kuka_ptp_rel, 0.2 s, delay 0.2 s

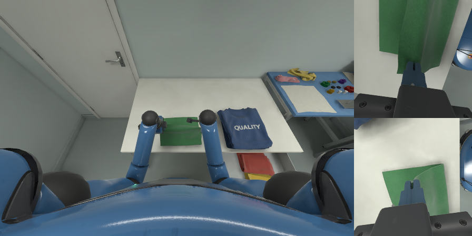R joints -13 1 124 -12 -112 99, 455 -171 963, 27 -13 -95, -96 0 -27, 4. L joints -17 1 125 3 -108 -73, 449 92 964, 27 -13 -95, -96 0 -27, 2. Torso joints 720. Base. Head 0 57. Camera 100 0 1632, 54 0 -84, 0 -100 0

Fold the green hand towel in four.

R: PTP_REL {A1 1.17, A2 3.16, A3 -6.03, A4 1.25, A5 1.29, A6 -0.75}
R: GRIP(0.0)
L: PTP_REL {A1 0.96, A2 3.05, A3 -5.91, A4 0.26, A5 0.89, A6 -0.47}
L: GRIP(0.0)
